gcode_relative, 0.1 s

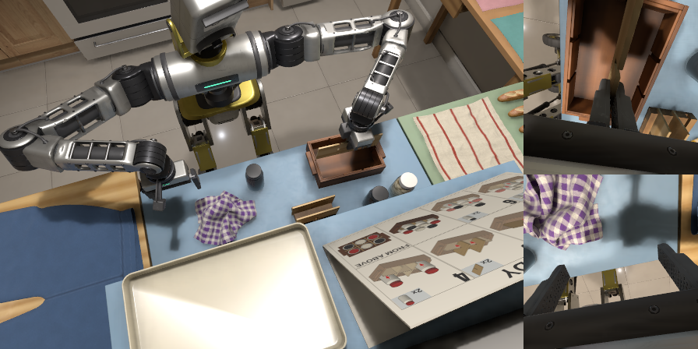R 327 -188 981, 0 0 -100, 0 -100 0, 110. L 317 330 938, -1 -1 -100, 100 -5 -1, 4. Base. Camera 713 -22 1849, -38 7 -92, 28 96 -4

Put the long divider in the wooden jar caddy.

T2 G91 G1 X0.8 Y0.1 Z-1.5 A0.0 B0.0 C0.0 S0.0
